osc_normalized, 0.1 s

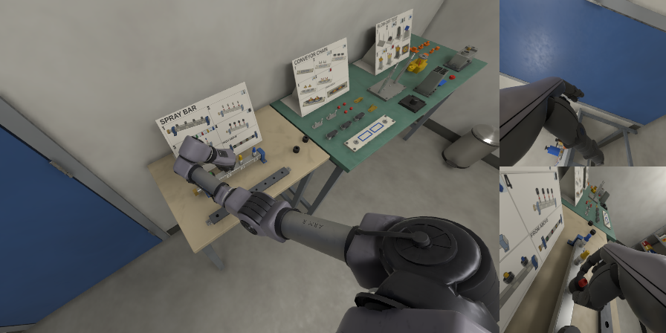R 574 -380 940, 1 0 -100, -48 -88 0, 14, tips 14 26 124, 22 66 125, 5 45 63, -12 43 56, -28 40 51. L 504 376 930, 42 55 -72, -89 9 -45, 96, tips 15 12 123, 26 -105 124, 5 -106 125, -16 -106 122, -40 -102 103. Base. Head -53 56. Camera 203 -57 1655, 34 -44 -83, -80 -60 0

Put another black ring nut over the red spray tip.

[-0.004, 0.000, 0.000, -0.004, 0.000, -0.022, 1.00, 0.000, 0.000, 0.000, 0.000, 0.000, 0.000, 0.000, 0.000, 0.000, 0.000, 0.000, 0.000, 0.000, 0.000, 0.000, 0.000, 0.000, 0.000, 0.000, 0.000, 0.000, -1.00, 0.000, 0.000, 0.000, 0.000, 0.000, 0.000, 0.000, 0.000, 0.000, 0.000, 0.000, 0.000, 0.000, 0.000, 0.000, 0.000, 0.000, 0.000, 0.000, 0.000]
